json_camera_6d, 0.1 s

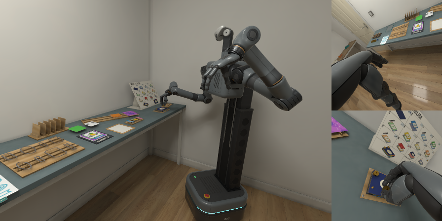R -19 -59 1630, -5 96 28, -69 -24 68, 11, tips 17 35 122, 25 61 124, 6 63 124, -14 43 56. L 212 -100 689, -3 96 27, 97 -4 25, 96, tips 17 13 122, 29 -106 123, 6 -107 125, -18 -107 121. Base. Camera 1257, 3 -96 -27
{"right": {"position": [-0.019, -0.059, 1.630], "rotation": [-0.720, 0.166, -0.674, -0.693, -0.235, 0.682], "gripper": 0.011, "thumb": [0.017, 0.035, 0.122], "index": [0.025, 0.061, 0.124], "middle": [0.006, 0.063, 0.124], "ring": [-0.014, 0.043, 0.056]}, "left": {"position": [0.212, -0.100, 0.689], "rotation": [-0.246, -0.267, 0.932, 0.969, -0.038, 0.245], "gripper": 0.096, "thumb": [0.017, 0.013, 0.122], "index": [0.029, -0.106, 0.123], "middle": [0.006, -0.107, 0.125], "ring": [-0.018, -0.107, 0.121]}, "base": [0.000, 0.000, 0.000]}

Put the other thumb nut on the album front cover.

{"right": {"position": [-0.026, -0.050, 1.632], "rotation": [-0.702, 0.158, -0.694, -0.711, -0.206, 0.672], "gripper": 0.000, "thumb": [0.019, 0.052, 0.116], "index": [0.024, 0.052, 0.121], "middle": [0.006, 0.052, 0.119], "ring": [-0.013, 0.043, 0.056]}, "left": {"position": [0.212, -0.100, 0.689], "rotation": [-0.246, -0.267, 0.932, 0.969, -0.037, 0.246], "gripper": 0.096, "thumb": [0.017, 0.013, 0.122], "index": [0.029, -0.106, 0.123], "middle": [0.006, -0.107, 0.125], "ring": [-0.018, -0.107, 0.121]}, "base": [0.000, 0.000, 0.000]}
